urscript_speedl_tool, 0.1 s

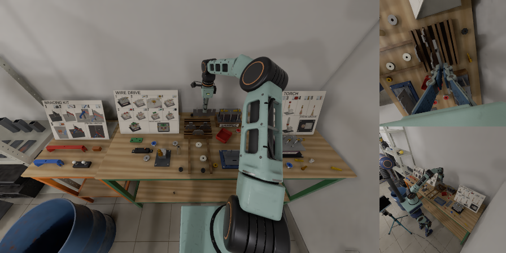R 99 555 662, 0 100 2, -1 -2 100, 6. Base. Camera 730, 0 74 67, 100 0 0

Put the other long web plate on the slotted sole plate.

speedl(in_tool([-0.130, -0.192, -0.008, 0.00, 0.00, 0.00]), a=5)
rq_move(255)
set_base([0.000, 0.000, 0.00])
